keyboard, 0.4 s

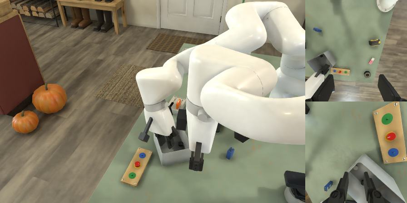R 27 717 627, 22 95 -21, -75 30 59, 34. L 99 509 409, 0 100 0, -23 0 -97, 89. Camera 841, -2 64 77, 100 3 0

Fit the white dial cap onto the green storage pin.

R> d46 f34 w13 k2 e8 l6 x34
